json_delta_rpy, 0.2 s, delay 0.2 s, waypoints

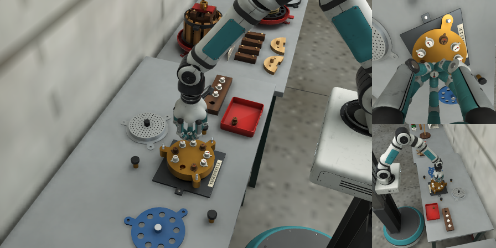R 540 77 149, 0 -1 -100, -32 95 -1, 12, tips 0 -13 146, 13 -4 146, 8 11 146, -8 11 146, -13 -4 146. Base. Camera 230 870 1010, 27 -67 -69, -92 -39 2

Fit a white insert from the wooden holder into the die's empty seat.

{"arm": {"position": {"x": -5.8, "y": 67.8, "z": -31.5}, "rotation": {"roll": 0.5, "pitch": 0.3, "yaw": 8.9}, "grip": 0.00, "thumb": {"thumb_x": 0.0, "thumb_y": 11.0, "thumb_z": -6.4}, "index": {"index_x": -16.0, "index_y": 5.8, "index_z": -10.0}, "middle": {"middle_x": -9.6, "middle_y": -13.3, "middle_z": -10.2}, "ring": {"ring_x": 9.9, "ring_y": -12.8, "ring_z": -9.0}, "little": {"little_x": 15.8, "little_y": 4.8, "little_z": -10.3}}, "base": {"forward": 0.1, "left": -0.4, "turn_left": 0.0}}
